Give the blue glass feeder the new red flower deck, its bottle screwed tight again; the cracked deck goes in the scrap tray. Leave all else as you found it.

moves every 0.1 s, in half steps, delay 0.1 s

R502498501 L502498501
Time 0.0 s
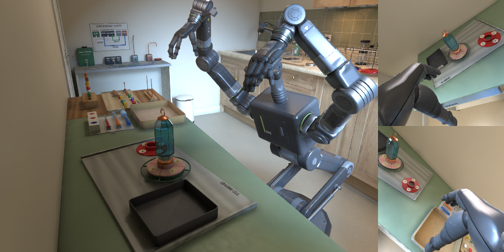C522 R498539553500600500417500445096t515488623i521606624m504606625r487607622l472604602e527553612 L559553465500600500584500555096t515512623i521394624m504394625r487393622l472396602e630559453

R502500501 L502500501
R500502500e494498505 L500502500e504496495
Re492492514 Le509490492
Re492486521 Le514482491
Re491484526 Le517480490
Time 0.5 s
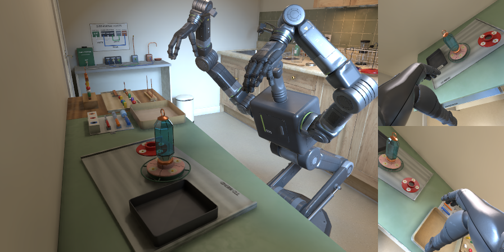C522 R498540552500600500417500445096t515488623i521606624m504606625r487607622l472604602e526552613 L559554465500600500584500555096t515512623i521394624m504394625r487393622l472396602e631558453

R500502500e491480528 Le520476490
Re493478530 Le522474491
Re495476526 Le520472493
R502500501e496478525 L502500501e519474494
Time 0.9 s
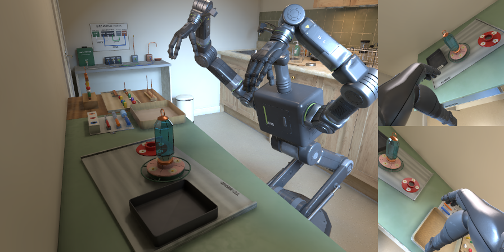C522 R498540552500600500416500445096t515488623i521606624m504606625r487607622l472604602e525547621 L559554465500600500584500555096t515512623i521394624m504394625r487393622l472396602e637551451

R502498501e499478522 L502498501e518476496
R502496501e500482517 Le514478498
R503496502e502486511 L502496501
Re501492506 L502496501
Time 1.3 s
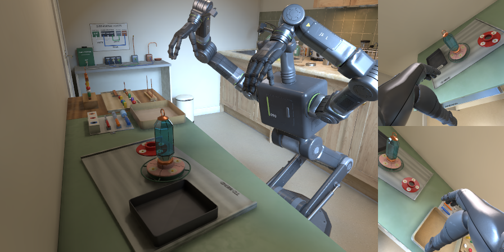C522 R498540553500600500417500445096t515488623i521606624m504606625r487607622l472604602e525543624 L559554465500600500584500555096t515512623i521394624m504394625r487393622l472396602e640548450

hold
hold
hold
R503494502
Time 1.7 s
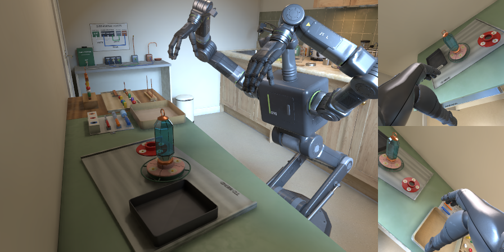C522 R498540552500600500417501445096t515488623i521606624m504606625r487607622l472604602e525543625 L559554465500600500584500555096t515512623i521394624m504394625r487393622l472396602e640547450

hold
hold
B503503498
B509509495
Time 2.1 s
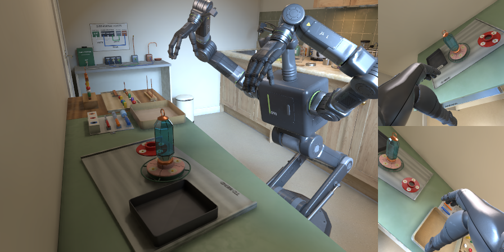C522 R499539553500600500417500445096t515488623i521606624m504606625r487607622l472604602e525542625 L559553465500600500584500555096t515512623i521394624m504394625r487393622l472396602e640547450

B517517491
B524524487
B531531483
B537537479
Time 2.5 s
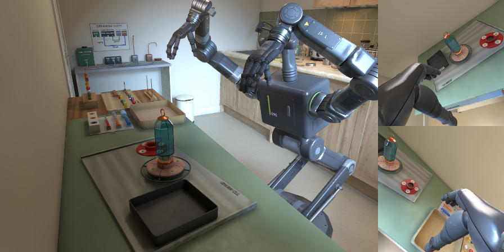C522 R496539548500600500415500447096t515488623i521606624m504606625r487607622l472604602e524542619 L554553459500600500585500553096t515512623i521394624m504394625r487393622l472396602e635547442

L503498500 B543541477
B547545474
B549547473
B551549472
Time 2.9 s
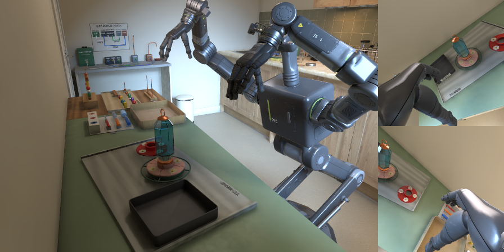C522 R489539534500600500412500452096t515488623i521606624m504606625r487607622l472604602e522542604 L542553442500600500588500547096t515512623i521394624m504394625r487393622l472396602e621547419

B551549473
B550548473
B548547474
B544543475
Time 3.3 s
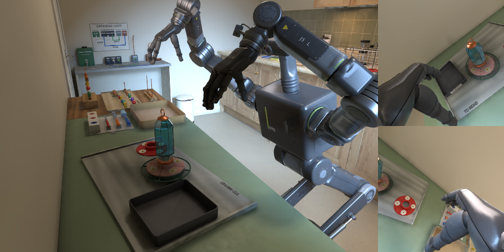C522 R478539515500600500408500461096t515488623i521606624m504606625r487607622l472604602e517542580 L522553419500600500592500539096t515512623i521394624m504394625r487393622l472396602e597547387

B539538478
B534533481
B527527485
B519519490
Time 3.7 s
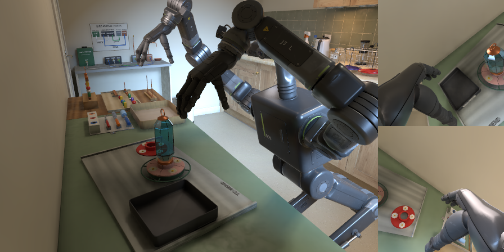C522 R471539505500600500406500466096t515488623i521606624m504606625r487607622l472604602e514542570 L509553406500600501594500534096t515512623i521394624m504394625r487393622l472396602e585546373

B511512494
hold
hold
hold
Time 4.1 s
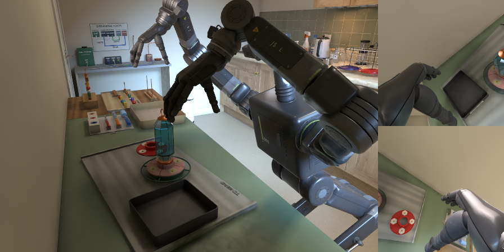C522 R468539501500600500405500468096t515488623i521606624m504606625r487607622l472604602e512542565 L504553401500600501595500532096t515512623i521394624m504394625r487393622l472396602e579546366

hold
hold
hold
hold
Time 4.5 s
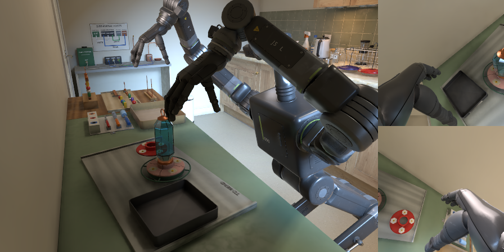C522 R468539501500600500405500468096t515488623i521606624m504606625r487607622l472604602e512542565 L504553402500600500595500532096t515512623i521394624m504394625r487393622l472396602e580547366

hold
hold
hold
R511516489499496502500t500501500i500499500m500499500r500499500l500499500 L493500517500514500500t500499500i500501500m500501500r500501500l500501500
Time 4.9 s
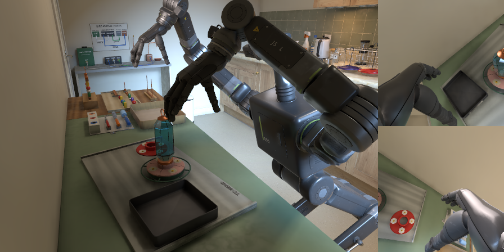C522 R468539501500600500405500468096t515488623i521606624m504606625r487607622l472604602e512542565 L505553401500600500595500532096t515512623i521394624m504394625r487393622l472396602e580547366

R521536476498492506500t500506501i500494501m500493500r500493500l500495503 L484502534500530500500t500494501i500506501m500507500r500507500l500505503
R531558461495488507500t500511501i500488501m500488500r500488500l500492504 L477502545500540500500t500492501i500507501m500506500r500508500
R539570453494486508500t500515501i500486501m500488500r500488500 L476502546500540500500t500490503i500508502r500509500l500506503
R543578449494486508500i500489500m500488500r500489500l501493503 L477502545500540500500t500497500i500502500m500502500r500501500l500499499
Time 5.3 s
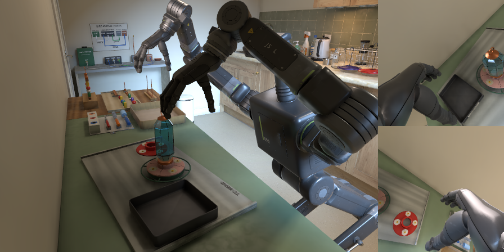C522 R471546497497600498407497463091t515494624i521599625m504600625r488600622l472600605e511546567 L502554407500600500599499516093t515507624i521400625m504399625r488399622l472399604e576548367

R544580447494484510500t500508501i500497500m500498500r500494500l501494502 L479502545500540500500t500498500i500502500m500501500r500503500l500501501
R544580447494484510500t500502500i500499500m500499500r500499500l500495502 L477500545501540503500t500489501i500505501m500503501l500501501
R544580447492484510500t500504500i500499500m500499500r500498500e488528508 L476502546501540503500t500501500i500501500m500502500r500502500e470506516
R544580447492484508500t500513499i500493500m500495500r500499500l500499501e488524504 L477502545500540500500t500497500i500501500r500501500l500501501
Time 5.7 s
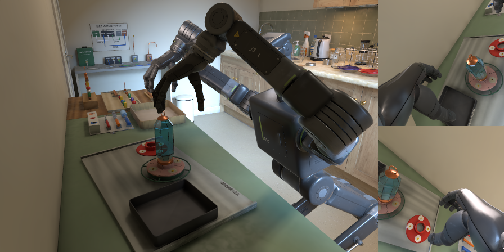C522 R479563486490599494412489454071t515505625i521590626m504592625r488590622l473592608e508553571 L496555416500600500599500488084t515501625i521404626m504401625r488403622l472401605e570549370

R544580447494484508500t500499500i500499500m500498500 L479502545500540500500t500489500i500505500m500503500l500501501
R544580447494484510500m500499500 L477502545502540501500t500503500i500498500m500501500
R545582445494484510500t500493500 L478504543500540500500t500494500i500504500m500504500
R544580447494484510500 L477502545500540500500t500509498i500497499m500501499
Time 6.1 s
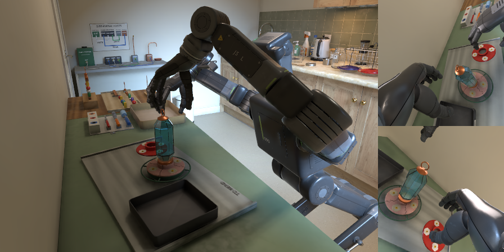C522 R488579475485598488419481445065t515508625i521587626m504589625r488589622l472591609e505558570 L491555425500600500592500460072t515493626i521408626m504404626r488404622l472404607e563550374

R540576450494484508500 L479500545500540500500
R538570455494486508500 L477502545502540501500t500507499m500499500
R534562460495488507500e478520469 L477502545502540501500
R527550466495490507500 L479502541499538502500
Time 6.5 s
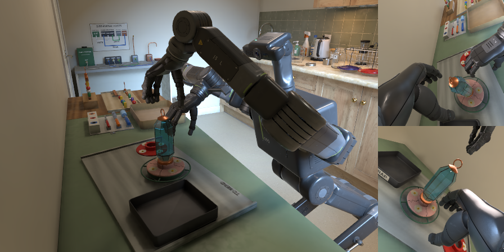C522 R495595464480596482427473438068t515506625i521588626m504589625r488589622l472591609e499563564 L486556434500600500577500436081t515501624i521405625m504405625r488404622l472405607e554552380

R522538472496492505500 L482502538499534502500
R515522485 L492500525500520500500
hold
hold
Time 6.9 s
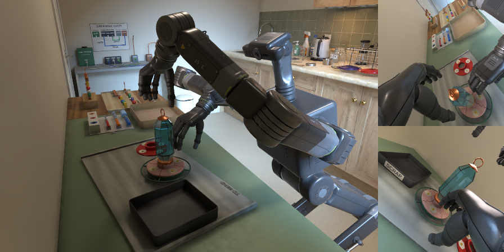C522 R500604458478595479431469434068t515506625i521588626m504589625r488589622l472591609e496566558 L482557442500600500560500420082t515502625i521405625m504405625r488404622l472405607e547553388

L503498499
hold
hold
hold
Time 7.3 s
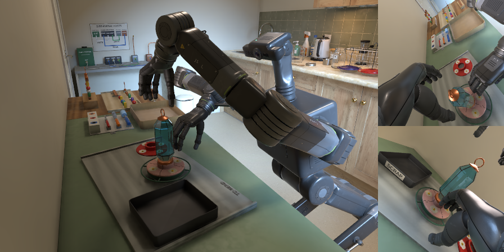C522 R500604458478595479431469434068t515506625i521588626m504589625r488589622l472591609e496566558 L482557442500600500560500420082t515502625i521405625m504405625r488404622l472405607e547553388

L504496500
R503496499
hold
L503498499
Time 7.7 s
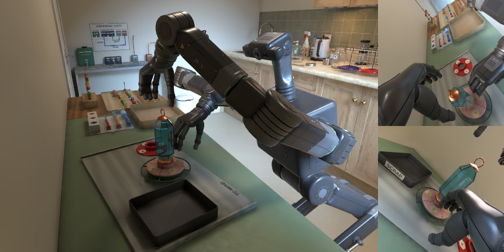C522 R500604458478595479431469434068t515506625i521588626m504589625r488589622l472591609e496566558 L482557442500600500560500420082t515502625i521405625m504405625r488404622l472405607e547553388

R502498501
hold
R502500501 L502506501500508500500
R498506499 L502520501500520500500
R497514497 L502534501500530500500
R493518495 L502538501500534500500e487526499
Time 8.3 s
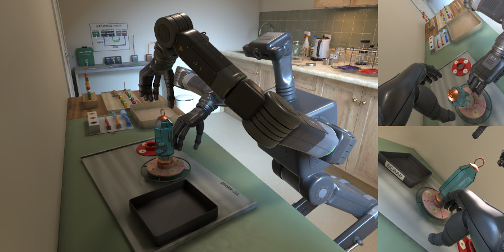C522 R500604458478595479431469434068t515506625i521588626m504589625r488589622l472591609e496566558 L482559441500600500555500417082t515502625i521405625m504405625r488404622l472405607e546555388

R495520496 L504538502500534500500
R496518498 L504536502500534500500
R501518498 L504536502500534500500
R501516498 L504536502500534500500
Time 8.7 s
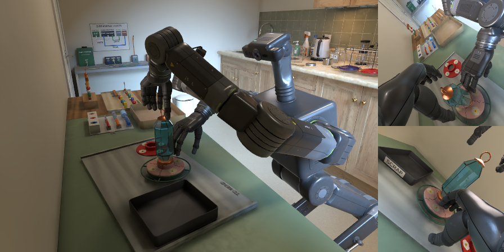C522 R498609457478595479431469434068t515506625i521588626m504589625r488589622l472591609e495569557 L482567442500600500534500406082t515502625i521405625m504405625r488404622l472405607e544560388

R501514498 L504538502500534500500
R502512501 L502538501500534500500
R502512501 L502536501500532500500t500496500i500505500m500505500r500505500l500504502
R502508501 L504534502500530500500
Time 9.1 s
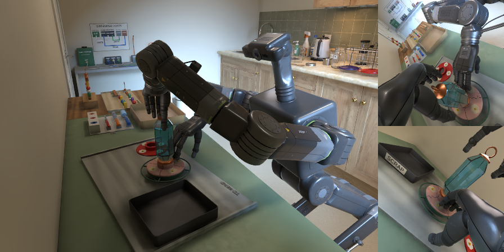C522 R498612457478595479431469434068t515506625i521588626m504589625r488589622l472591609e495571557 L482575442500600500510500401082t515502625i521405625m504405625r488404622l472405607e540566389

R502506501 L504526502500524500500t500496500i500505500m500505500r500505500
L503512499t500496500i500503500m500503500r500503500
Ri500498500 Lt500498500m500501500
Ri500497500 Lt500491500i500505500m500503500
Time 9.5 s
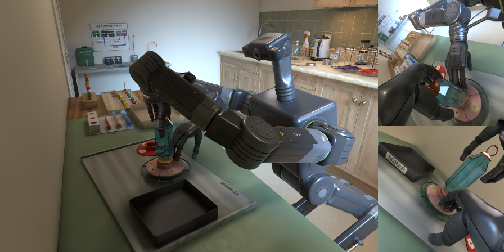C522 R498613457477595478431468435069t515506625i521591625m504589625r488589622l472591609e494572557 L482580442500600500494500400072t515497625i521411625m504410625r488410621l472409609e538570391

Ri500496500 Lt500501500i500501500m500501500r500501500
Lt500494500i500504500m500503500r500507500l500506501
R502506501 L503500499500506500500t500499500i500504500m500504500r500505500
R502508501i500495501m500499500 L503500499500510500500t500492500i500510500m500510500r500509500l500510500
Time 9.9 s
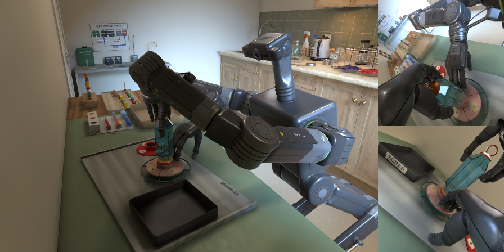C522 R498613457477595478431468435069t515506624i521590625m504589625r488589622l472591609e494572557 L482580442500600500494500400066t515494625i521414625m504412625r488412622l472410609e538570391

L502500501500502500500t500499500i500502500m500501500r500504500l500503500
Ri500494501 L502500501500494500500t500489499i500506500m500501500e508496492
L502500496500492500500t501478497i500510499m500502499e506496492
Ri500493500 L503498499500490500500t502471494i499515498m500506498
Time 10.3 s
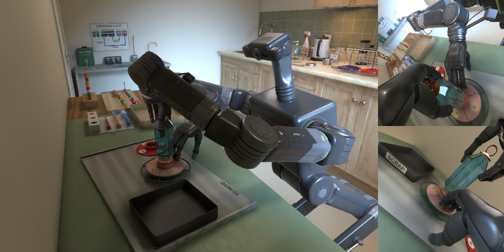C522 R498613457477595477432467435069t515506624i521591625m504589625r488589622l472591609e494572557 L482581442500600500493500400057t515488625i521417625m504417625r488419622l472418610e538569391

L502498501500458500500t502474495i499516498m500506499
Ri500493500 L501496503499420502500t503471493i499522497m500511499r500505500l500505500
R503508499i500492500 L501496503499398502500m500511499r500506500l500507500e552488433
L501498503502394501500t502471493r500506500
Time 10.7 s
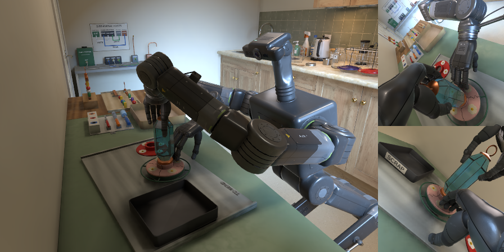C522 R498613457477595477431467435068t515506624i521590625m504588625r488589622l472591609e494572557 L482581442500600499530499405051t516484624i522418625m504418625r488422622l472420610e545569381

R502508501503498497500 L501498503502394501500t502472493
Ri500491501 L501498503500394500500t501473494i498520497e536452482
L499498502500394500500t501475494i498519497m500509498r500503499
L499498502500394500500t501476495i499518497e517436522
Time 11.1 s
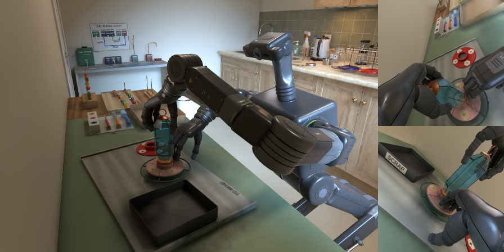C522 R498613457477594477432467435068t515506624i521590625m504588625r488589622l472591609e494572557 L482580443500600500582500443051t516485624i522419626m504419625r488425622l472424610e551563377

L499498502500394500500t501478496i499517498m501508499
Ri500490500 L497498501500394500500t501478496i499516498m501507499r500501500
L498498499500392500500t501479496e485442574
L498498499499392502500i499515498
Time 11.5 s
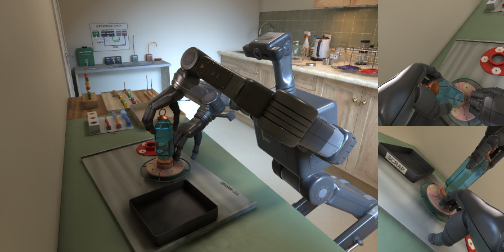C522 R498613457477594477432467435068t515506624i521590625m504588625r488589622l472591609e494572558 L482580443501600500599499513052t516486624i522419625m504419625r487426621l472424610e552550384

Ri500490500 L498498499499392502500m500506499
L498498499500396500500e476466598
Ri500490501 L499498497500394500500e486458611
L501496498500396500500t501477496i499515498e485474609
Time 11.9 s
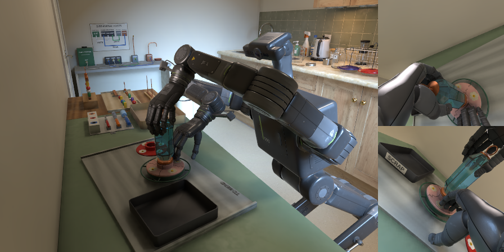C522 R498613457477594477432467435068t515506624i521589625m504588625r488589622l472591609e494572557 L481580443500600500564500577052t515486624i522419625m504419625r487426621l472424610e548542402

L501498498500402500500e476498598
Ri500490500 L502500496500408500500t502478496e487496605
L501498498499430502500t501489499i499507500m500503500e499490595
L503496499499458502500t501500500i500499500m500499500r500499500e503492566
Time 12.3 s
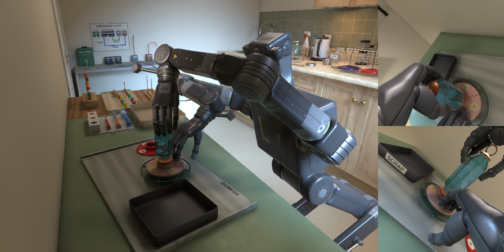C522 R498613457477594477432467435067t515506624i521588626m504588625r488589622l472591609e494572557 L481580442501600500499500600052t514486624i522420625m504419625r487426621l472424610e545538423

L501498498500486500500t500501500i500499500l500499500
Ri499490500 L501498498500504500500t501502500i500499500m500499500r500498500l500498500
L503500499500536500500t500502500i500498500m500498500r500498500l500497500e505494461
L504500500500572500500t500503500i500497500m500497500r500496500l500496500e508496414
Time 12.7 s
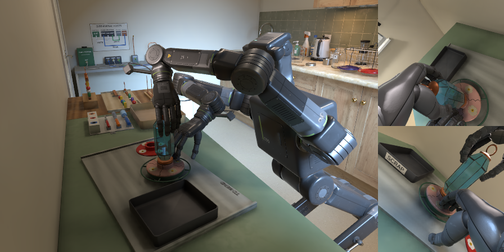C522 R498613457477594477432467435067t515506624i521588625m504588625r488589622l472591609e494572557 L481580443500600500484500599056t515488624i522417626m504417626r487424621l472423610e546536429

L503498499500596500500t500508500i500493500m500492500r501490501l501490500e515502387
L502496501502602501500t500507500i499496500m500494500r500487500
L504496502502604501500t500505500m500497500r500491500
L506498502500606500500t500501500l500497499
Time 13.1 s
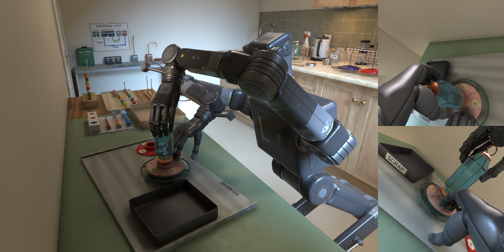C522 R498613457477594477432467435067t515506624i520588625m504588625r488589622l472591609e494572557 L481580443500600500539500592068t515494624i522412626m504411626r488415622l472413610e549536412

Ri500490500 L506498500500604500500t500499500m500501500l500497499
L504498500500604500500
L505498498501604498500
L505500498501604498500e513556421
